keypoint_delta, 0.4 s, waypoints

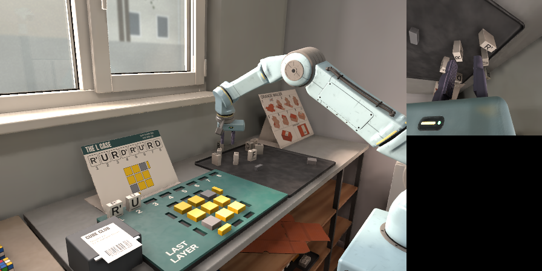R 87 320 1103, 1 98 21, -100 0 6, 29. Camera 445, 0 26 96, 100 -1 0

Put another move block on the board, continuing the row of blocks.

R541536561505502486507503499
